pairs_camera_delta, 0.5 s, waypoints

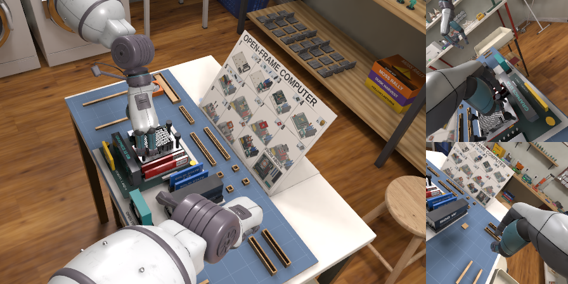R 39 207 816, -8 66 75, 73 -47 49, 8, tips 21 38 153, 23 79 155, 8 55 93. L -194 5 1067, -9 65 75, -40 -72 57, 24, tips 22 -36 153, 34 -81 154, 9 -80 154. Camera 926, 8 -66 -75

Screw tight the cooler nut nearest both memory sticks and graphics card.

R: position x=+0 y=+1 z=+0 grip=-1 thumb thumb_x=+0 thumb_y=+0 thumb_z=+0 index index_x=-1 index_y=+0 index_z=+0 middle middle_x=+0 middle_y=+0 middle_z=+0 | L: position x=-1 y=+0 z=+0 rotation rx=+1.0 ry=-13.6 rz=-16.8 grip=-1 thumb thumb_x=+0 thumb_y=+0 thumb_z=+0 index index_x=+0 index_y=+0 index_z=+0 middle middle_x=+0 middle_y=+0 middle_z=+0
